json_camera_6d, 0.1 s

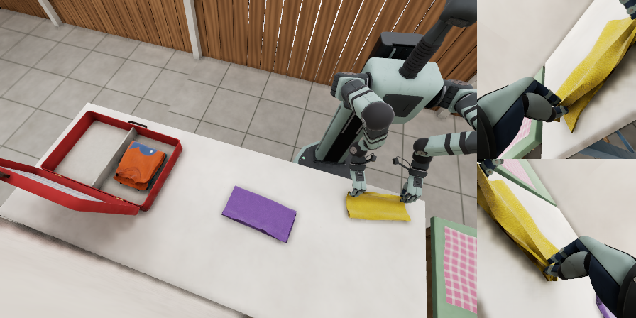R 517 152 1103, 2 69 72, 2 72 -69, 2, tips 12 29 106, 17 44 106, 1 44 107, -11 39 103. L 715 173 1090, -6 69 72, 21 -70 68, 2, tips 13 -30 105, 14 -46 106, 4 -44 106, -10 -39 103. Base. Camera 1082, 0 -48 -87
{"right": {"position": [0.517, 0.152, 1.103], "rotation": [1.000, -0.026, -0.004, 0.016, 0.723, -0.690], "gripper": 0.002, "thumb": [0.012, 0.029, 0.106], "index": [0.017, 0.044, 0.106], "middle": [0.001, 0.044, 0.107], "ring": [-0.011, 0.039, 0.103]}, "left": {"position": [0.715, 0.173, 1.090], "rotation": [-0.976, -0.194, 0.103, 0.211, -0.699, 0.683], "gripper": 0.002, "thumb": [0.013, -0.030, 0.105], "index": [0.014, -0.046, 0.106], "middle": [0.004, -0.044, 0.106], "ring": [-0.010, -0.039, 0.103]}, "base": [0.000, 0.000, 0.000]}

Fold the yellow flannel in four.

{"right": {"position": [0.517, 0.152, 1.096], "rotation": [1.000, -0.025, -0.003, 0.016, 0.727, -0.687], "gripper": 0.000, "thumb": [0.015, 0.055, 0.095], "index": [0.016, 0.028, 0.099], "middle": [0.004, 0.034, 0.103], "ring": [-0.011, 0.038, 0.103]}, "left": {"position": [0.715, 0.173, 1.083], "rotation": [-0.976, -0.193, 0.104, 0.212, -0.704, 0.678], "gripper": 0.000, "thumb": [0.015, -0.053, 0.095], "index": [0.016, -0.031, 0.100], "middle": [0.004, -0.036, 0.102], "ring": [-0.010, -0.038, 0.102]}, "base": [0.000, 0.000, 0.000]}
